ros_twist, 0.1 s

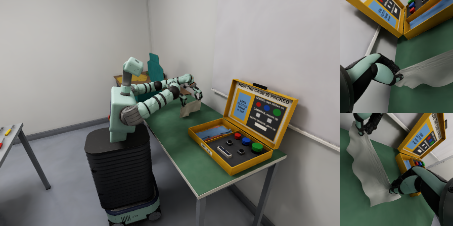R 537 100 929, 0 0 -100, 70 -71 0, 0, tips 12 33 106, 18 44 106, 2 41 107. L 702 174 930, 1 0 -100, -70 71 0, 0, tips 14 -35 103, 17 -46 104, 4 -48 104. Base. Camera 74 -1157 1556, 23 86 -46, 96 -28 -4

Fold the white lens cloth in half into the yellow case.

right_twist: {linear: {x: 0.000, y: 0.000, z: 0.000}, angular: {x: 0.00, y: 0.00, z: 0.00}}
right_gripper: {position: 0.000}
right_thumb: {thumb_x: 0.000, thumb_y: 0.000, thumb_z: 0.000}
right_index: {index_x: 0.000, index_y: 0.000, index_z: 0.000}
right_middle: {middle_x: 0.000, middle_y: 0.000, middle_z: 0.000}
left_twist: {linear: {x: 0.000, y: 0.000, z: 0.000}, angular: {x: 0.00, y: 0.00, z: 0.00}}
left_gripper: {position: 0.000}
left_thumb: {thumb_x: 0.000, thumb_y: 0.000, thumb_z: 0.000}
left_index: {index_x: 0.000, index_y: 0.000, index_z: 0.000}
left_middle: {middle_x: 0.000, middle_y: 0.000, middle_z: 0.000}
cmd_vel: {linear: {x: 0.048, y: -0.171}, angular: {z: -0.53}}
